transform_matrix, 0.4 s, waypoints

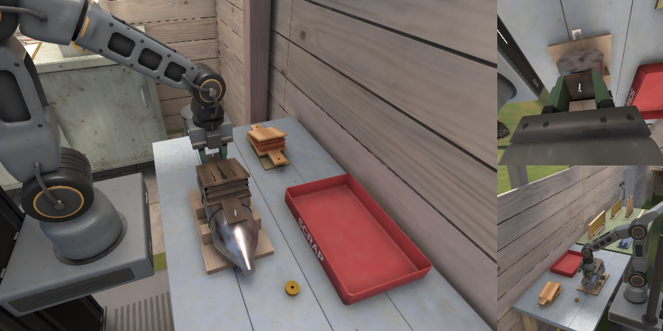R 375 48 144, 0 0 -100, 100 0 0, 38. Camera 290 -488 564, 24 73 -64, 95 -32 -1
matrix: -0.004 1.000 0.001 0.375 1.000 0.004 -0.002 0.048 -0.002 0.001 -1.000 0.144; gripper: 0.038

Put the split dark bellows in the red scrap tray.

matrix: -0.003 1.000 0.002 0.375 1.000 0.003 -0.002 0.048 -0.002 0.002 -1.000 0.162; gripper: 0.000
